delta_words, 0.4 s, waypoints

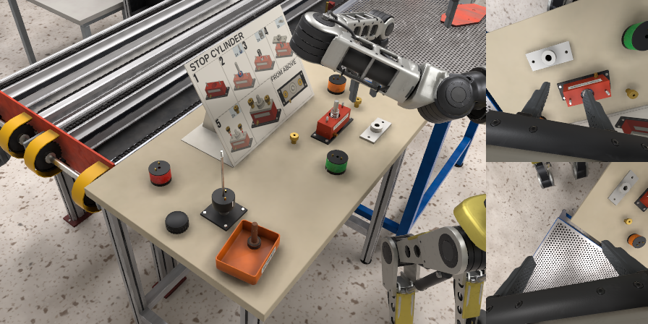R 610 607 1204, 0 100 0, -99 0 -17, 110. L 333 772 1096, -1 100 0, -92 -1 -38, 56. Base. Camera 1699, 0 68 73, 100 0 0

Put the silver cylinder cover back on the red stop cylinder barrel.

R right 0 L right 43 down 18 near 5 cw 46 open 8 B500500500
